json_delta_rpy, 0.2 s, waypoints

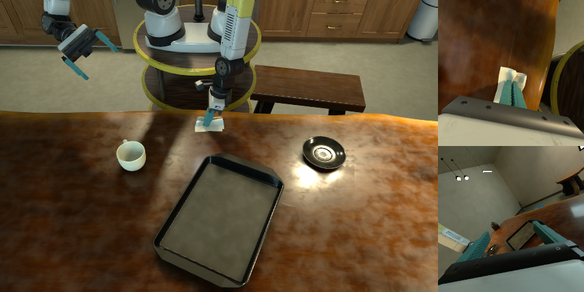R 536 -262 318, 71 70 -7, 63 -68 -38, 110. L 478 53 17, 1 -30 -95, -100 -3 -1, 3. Camera 1364 93 874, -67 1 -75, -1 100 1

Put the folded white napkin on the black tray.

{"right": {"position": {"x": 0.1, "y": 0.0, "z": -0.1}, "rotation": {"roll": 0.0, "pitch": -0.1, "yaw": 0.0}}, "left": {"position": {"x": -1.0, "y": -0.5, "z": -1.0}, "rotation": {"roll": 0.6, "pitch": 0.5, "yaw": 0.0}}}
